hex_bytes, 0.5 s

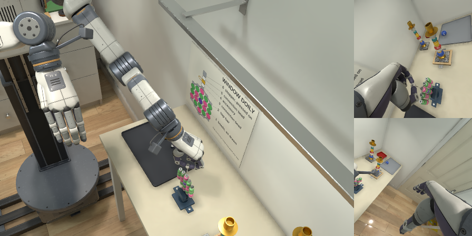R -215 600 523, 0 100 0, 47 0 -88, 96, tips 15 -12 123, 21 106 124, 4 106 125, -13 107 122, -28 104 102. L 85 883 591, 0 100 0, -96 0 28, 3, tips 18 -34 106, 18 -58 108, 7 -45 63, -10 -43 56, -22 -42 51. Camera 1095, 4 74 67, 100 -6 0

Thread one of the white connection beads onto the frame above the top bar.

7FF7FF8008008008000008008008008008008008008008008008008008008008007F87F196884476D802FFF7FC81380D8027E080C80080881E80280981180980F819
